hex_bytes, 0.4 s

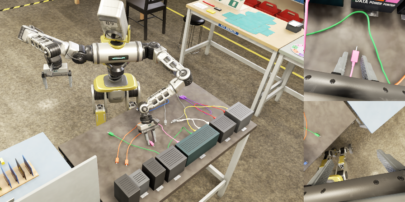R -411 952 1194, 0 100 0, -98 0 -21, 110. L 93 1270 1125, 27 87 -42, -84 0 -54, 33. Base. Camera 1289, 5 65 76, 100 -8 0

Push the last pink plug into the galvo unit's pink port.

80080080080080080000080180581B800800800B3B800800800
